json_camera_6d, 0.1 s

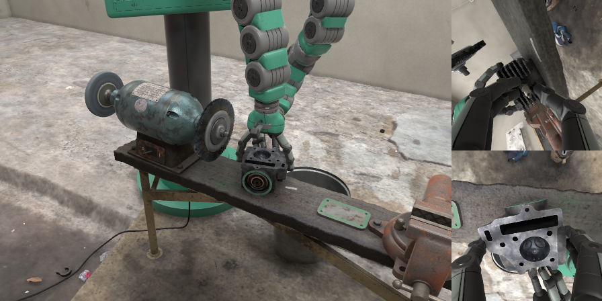R 103 25 989, 2 85 52, -91 -19 35, 121, tips 0 -71 146, 12 66 147, -12 69 147. L 114 2 1085, -26 72 -65, 60 64 47, 21, tips 0 20 146, 12 -18 146, -12 -19 146. Camera 1059, 0 -85 -53
{"right": {"position": [0.103, 0.025, 0.989], "rotation": [-0.403, 0.487, -0.775, -0.915, -0.193, 0.355], "gripper": 0.121, "thumb": [0.000, -0.071, 0.146], "index": [0.012, 0.066, 0.147], "middle": [-0.012, 0.069, 0.147]}, "left": {"position": [0.114, 0.002, 1.085], "rotation": [-0.758, 0.269, 0.594, 0.600, 0.645, 0.474], "gripper": 0.021, "thumb": [0.000, 0.020, 0.146], "index": [0.012, -0.018, 0.146], "middle": [-0.012, -0.019, 0.146]}}

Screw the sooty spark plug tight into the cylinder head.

{"right": {"position": [0.102, 0.023, 0.988], "rotation": [-0.403, 0.487, -0.775, -0.915, -0.189, 0.357], "gripper": 0.106, "thumb": [0.000, -0.043, 0.151], "index": [0.012, 0.044, 0.150], "middle": [-0.012, 0.047, 0.151]}, "left": {"position": [0.114, -0.001, 1.083], "rotation": [-0.959, -0.108, 0.262, 0.117, 0.692, 0.712], "gripper": 0.021, "thumb": [0.000, 0.020, 0.146], "index": [0.012, -0.018, 0.146], "middle": [-0.012, -0.019, 0.146]}}
